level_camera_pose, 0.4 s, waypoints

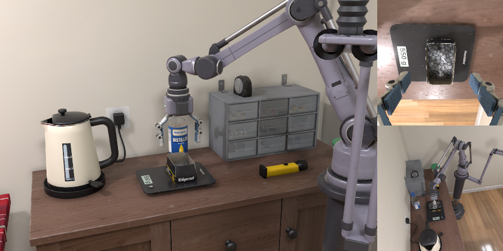R -34 435 1163, 0 100 -1, 96 0 29, 100. Camera 559, -1 31 95, 100 2 0
R492609541500600499596500529100

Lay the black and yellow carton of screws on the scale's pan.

R492605541500600499596500529100
